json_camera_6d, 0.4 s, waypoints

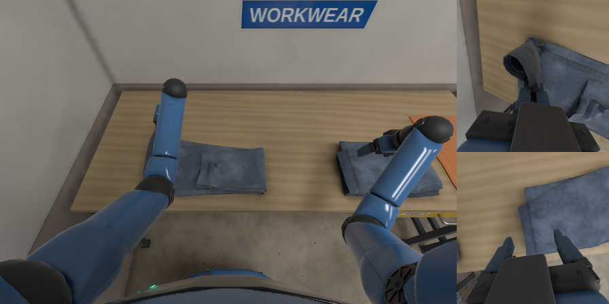R 521 3 753, 0 26 97, 100 0 0, 84. L -250 -78 827, -38 51 77, 93 21 31, 14. Base. Head 0 55. Camera 1600, 0 -57 -82
{"right": {"position": [0.521, 0.003, 0.753], "rotation": [-0.001, -0.965, 0.261, 1.000, 0.000, 0.004], "gripper": 0.084}, "left": {"position": [-0.250, -0.078, 0.827], "rotation": [0.008, -0.833, 0.552, 0.927, 0.214, 0.309], "gripper": 0.014}, "base": [0.000, 0.000, 0.000], "head": [0.000, 0.958]}

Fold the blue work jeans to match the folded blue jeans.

{"right": {"position": [0.521, 0.003, 0.753], "rotation": [-0.001, -0.965, 0.261, 1.000, 0.000, 0.004], "gripper": 0.084}, "left": {"position": [-0.250, -0.078, 0.827], "rotation": [0.008, -0.833, 0.553, 0.927, 0.214, 0.309], "gripper": 0.011}, "base": [0.000, -0.106, 0.002], "head": [0.002, 0.959]}
